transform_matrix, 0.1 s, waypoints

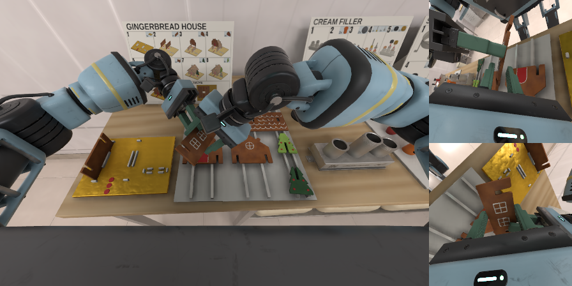R 409 38 142, 6 59 -81, 45 71 55, 59. L 453 48 135, -73 -53 -44, 3 62 -79, 26. Base. Head 0 54. Camera 191 0 431, 59 0 -81, 0 -100 0
right matrix: -0.892 0.447 0.060 0.409 0.394 0.709 0.585 0.038 0.219 0.546 -0.809 0.142; gripper: 0.059
left matrix: -0.686 0.029 -0.727 0.453 0.585 0.615 -0.528 0.048 0.432 -0.788 -0.440 0.135; gripper: 0.026
base: 0.000 0.000 0.000
head: -0.001 0.943

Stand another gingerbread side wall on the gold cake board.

right matrix: -0.890 0.451 0.060 0.409 0.398 0.708 0.583 0.038 0.220 0.543 -0.810 0.142; gripper: 0.049
left matrix: -0.687 0.029 -0.726 0.452 0.585 0.615 -0.529 0.047 0.431 -0.788 -0.440 0.134; gripper: 0.000
